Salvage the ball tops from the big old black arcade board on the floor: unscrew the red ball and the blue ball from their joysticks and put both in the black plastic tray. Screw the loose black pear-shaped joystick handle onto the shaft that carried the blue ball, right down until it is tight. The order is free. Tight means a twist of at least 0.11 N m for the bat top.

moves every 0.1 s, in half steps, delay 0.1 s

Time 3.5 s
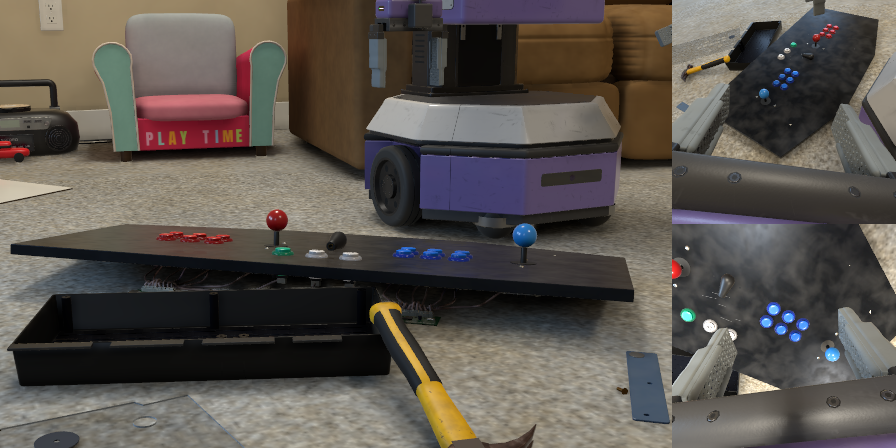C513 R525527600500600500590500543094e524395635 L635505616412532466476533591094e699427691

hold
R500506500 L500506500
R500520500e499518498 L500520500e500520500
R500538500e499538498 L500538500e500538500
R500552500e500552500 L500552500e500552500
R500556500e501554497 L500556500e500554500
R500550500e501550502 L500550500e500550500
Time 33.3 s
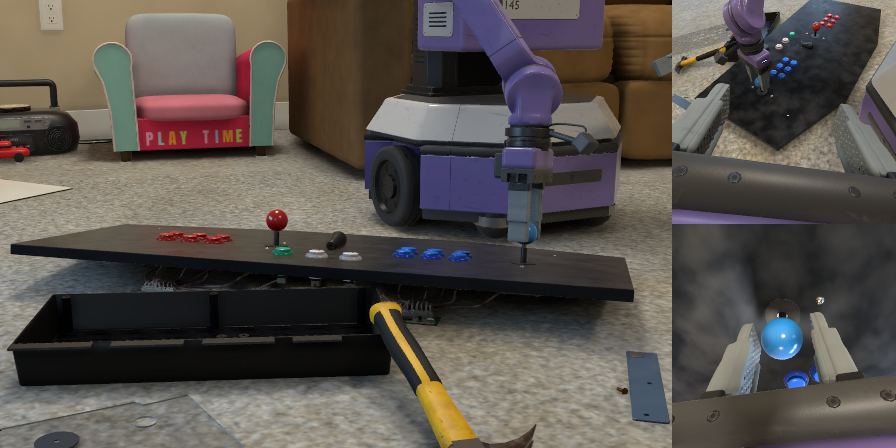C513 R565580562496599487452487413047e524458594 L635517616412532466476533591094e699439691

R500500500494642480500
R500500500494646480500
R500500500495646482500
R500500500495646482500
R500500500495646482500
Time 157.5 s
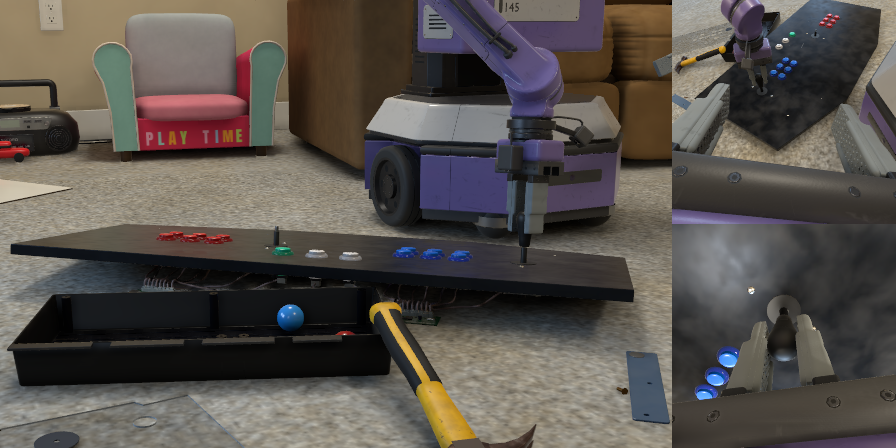C513 R566577563496599487540490409025e512465595 L635517616412532466476533591094e699439692

R500500500494646480500e481522503
R500500500494646480500
R500500500494648480500
R500500500492648481500
R500500500495646482500
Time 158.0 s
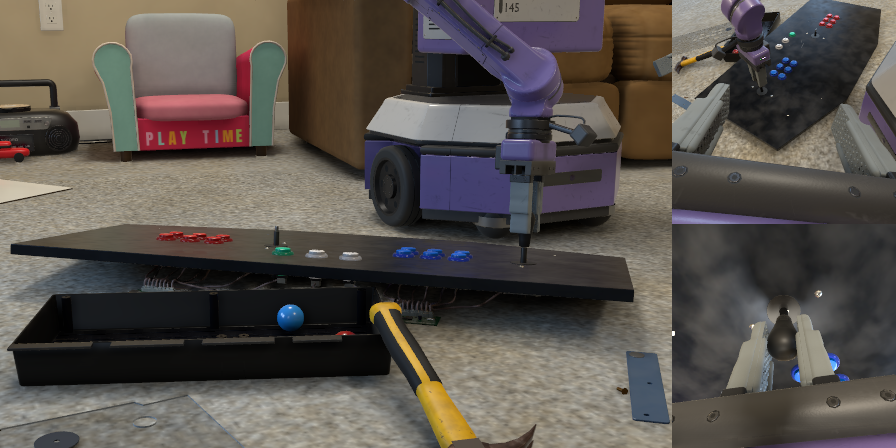C513 R566577563496599487436488425025e508469596 L635517616412532466476533591094e699439692

R500500500494646480500
R500500500494646480500
R500500500492646481500
R502500499495646482500
R500500500494646480500
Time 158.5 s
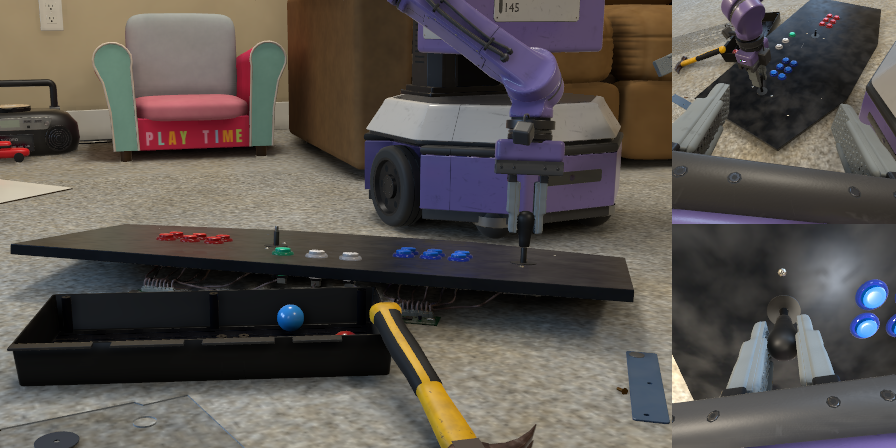C513 R566577563496599487403499523025e505474597 L635517616412532466476533591094e699439692

R500500500494646480500
R500500500492646481500
R500500500495646482500
R500500500494648480500
R500500500496620484500
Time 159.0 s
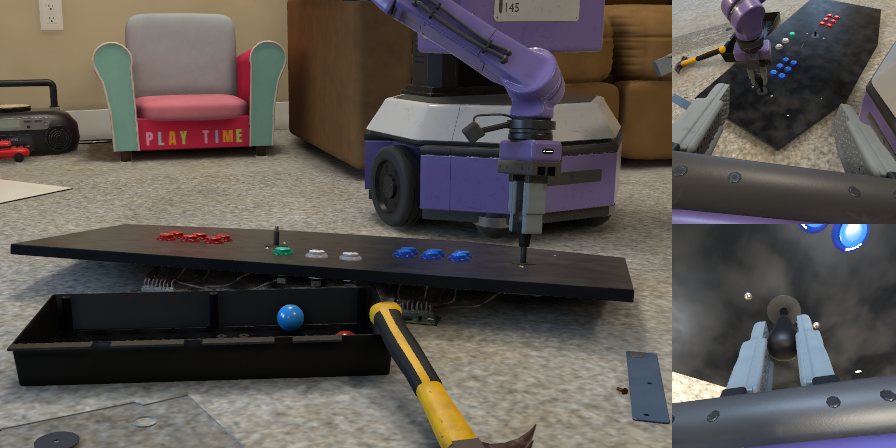C513 R566577563496599487477512597025e503478598 L635517616412532466476533591094e699439692

R500500500497574490500
hold
hold
hold
R500500500500500500515
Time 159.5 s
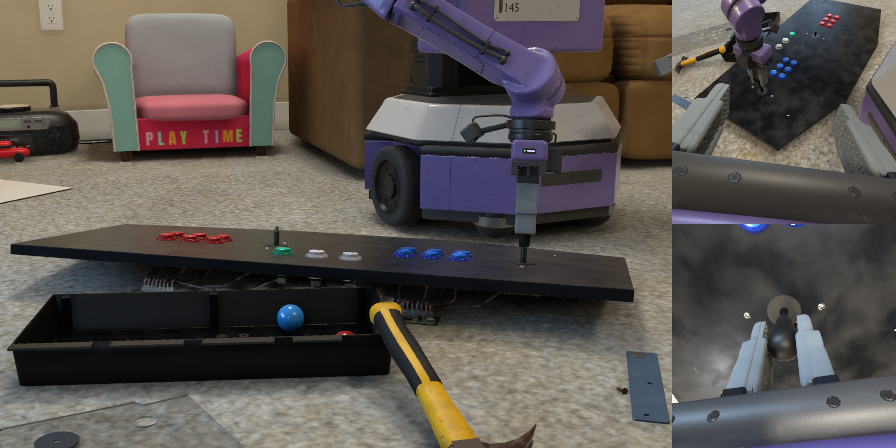C513 R566577563496599487521513597025e501480598 L635517616412532466476533591094e699439692

hold
hold
hold
R500500500501492502500
R500500500501454506500
R500500500504408512500
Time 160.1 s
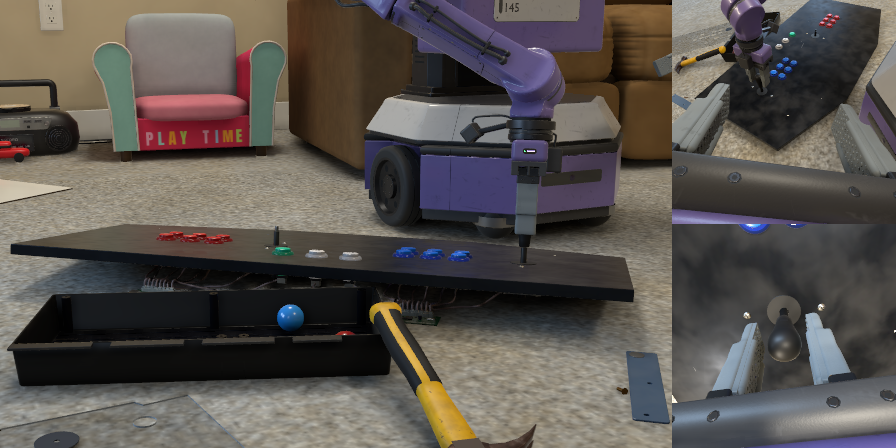C513 R566577563496599488518513597040e501480598 L635517616412532466476533591094e699439692

R500498500504374516500e507488496
R500498500505362518500
R500498500505360518500
R500500500506360520500
R500500500506360520500
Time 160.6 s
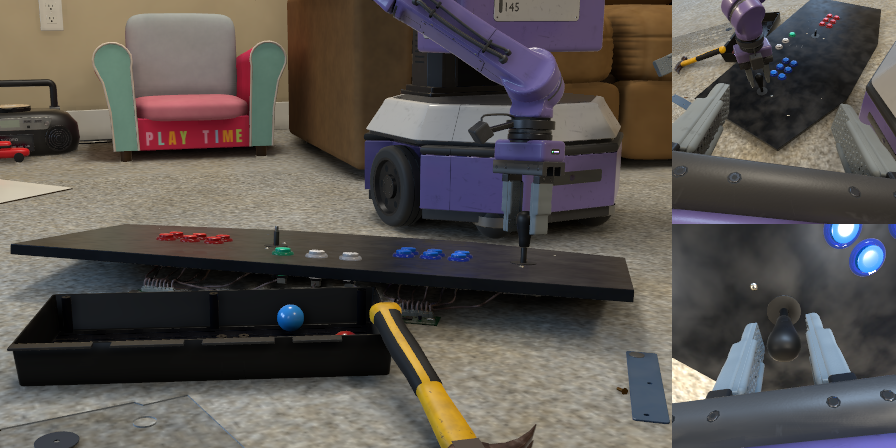C513 R566577563496599487432507573040e503477598 L635517616412532466476533591094e699439692

R500500500508360519500
R500500500507360517500
R502498499507360517500
R500500500505360518500
R500500500505360518500
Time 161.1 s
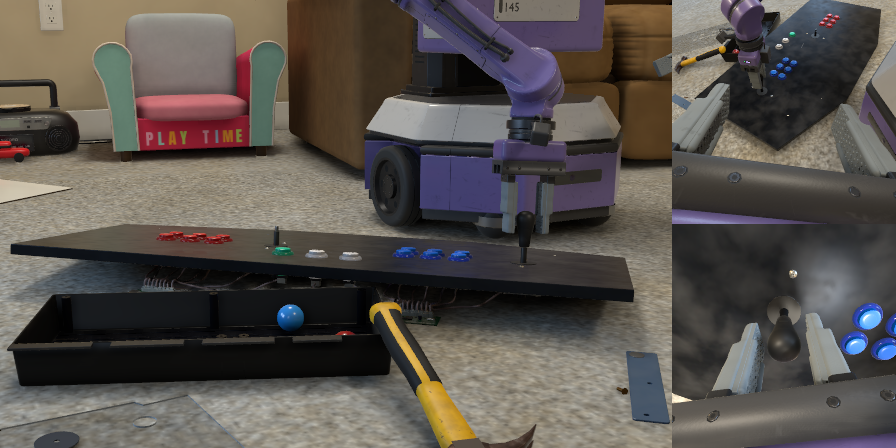C513 R566577563496599487403493477040e506473597 L635517616412532466476533591094e699439692

R500500500505360518500
R500500500508360519500
R500498500506360520500
R500500500506360520500
R500500500507360517500
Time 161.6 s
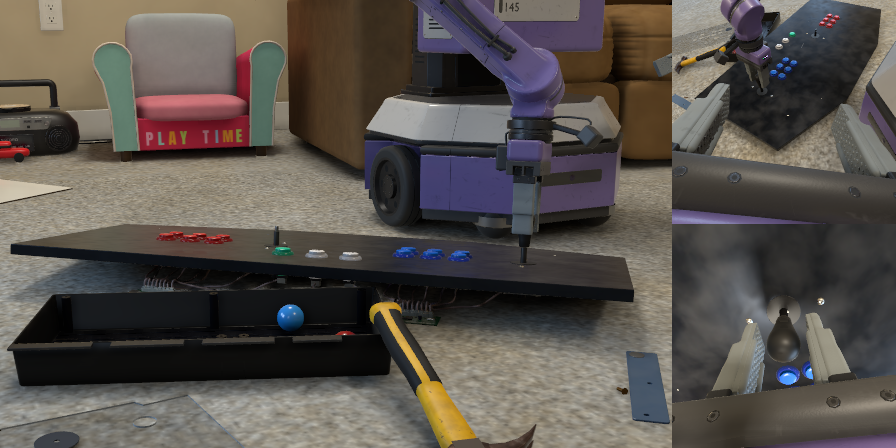C513 R566577563496599487473486405040e510468596 L635517616412532466476533591094e699439692

R500500500507360517500
R500498500507360517500
R500498500505360518500
R500500500505360518500
R500500500506360520500
